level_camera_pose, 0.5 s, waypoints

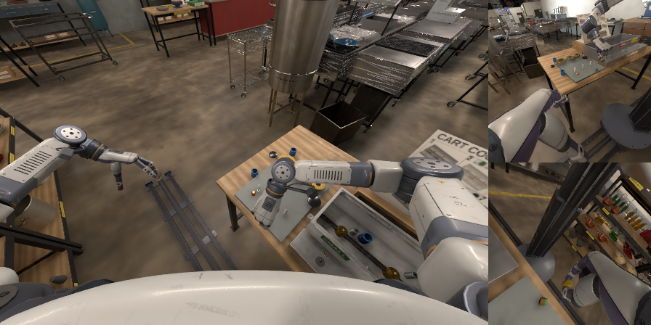R 82 602 194, 0 100 0, -51 0 -86, 3, tips 15 34 124, 16 60 125, 6 45 63, -10 42 56, -22 42 51. L -391 513 316, 23 87 -44, -88 0 -47, 96, tips 15 12 123, 21 -106 124, 4 -106 125, -13 -107 122, -28 -104 102. Base. Head 0 52. Camera 1525, 0 79 62, 100 0 0
R520650298500600500449500414003t500500500i500500500m500500500r500500500l500500500 L402628329523587456412500453096t500500500i500500500m500500500r500500500l500500500 B500500500 E500500

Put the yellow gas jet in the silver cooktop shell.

R520650298500600500449500414000t503516495i502484494r500501499 B476479468
